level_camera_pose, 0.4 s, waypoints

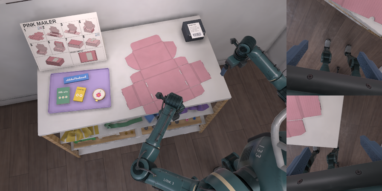R 452 1064 632, 0 100 0, 87 0 49, 110. L 112 1089 369, 0 100 0, 87 0 49, 110. Base. Camera 2032, -2 91 41, 100 2 0
R613766408500600500587500549110 L528772342500600500587500549110 B500500500

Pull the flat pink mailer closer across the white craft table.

B518561450
